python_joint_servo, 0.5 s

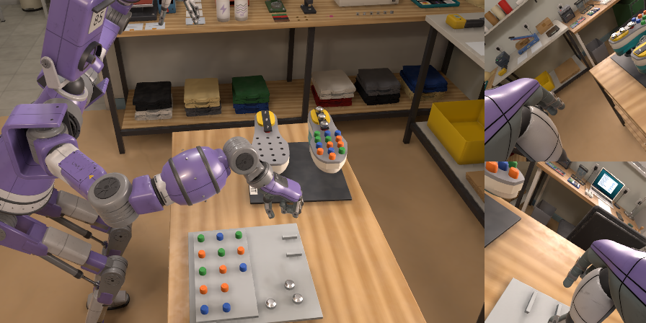R joints 122 56 -72 71 72 -69 19, 668 -390 120, 0 0 -100, 100 -8 0, 28, tips 15 17 124, 15 77 125, 6 44 74, -10 40 66. L joints 159 70 -67 105 95 -110 35, 421 331 358, 0 0 -100, -100 0 0, 96, tips 15 12 123, 21 -106 124, 4 -106 125, -13 -107 122. Torso joints 299. Base. Camera 494 -1205 911, 7 79 -60, 100 -10 -1
right.servo_j([2.129, 0.983, -1.257, 1.247, 1.252, -1.208, 0.339])
right.gripper.move(0.028)
right.move_thumb(0.015, 0.017, 0.124)
right.move_index(0.015, 0.077, 0.125)
right.move_middle(0.006, 0.044, 0.074)
right.move_ring(-0.010, 0.040, 0.066)
left.servo_j([2.780, 1.226, -1.173, 1.827, 1.653, -1.923, 0.615])
left.gripper.move(0.096)
left.move_thumb(0.015, 0.012, 0.123)
left.move_index(0.021, -0.106, 0.124)
left.move_middle(0.004, -0.106, 0.125)
left.move_ring(-0.013, -0.107, 0.122)
torso.move(0.299)
base.move(0.000, 0.000, 0.000)

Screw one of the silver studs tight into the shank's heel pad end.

right.servo_j([2.026, 0.991, -1.175, 0.874, 1.379, -1.079, -0.071])
right.gripper.move(0.027)
right.move_thumb(0.015, 0.018, 0.124)
right.move_middle(0.006, 0.044, 0.075)
left.servo_j([2.780, 1.225, -1.172, 1.826, 1.653, -1.923, 0.614])
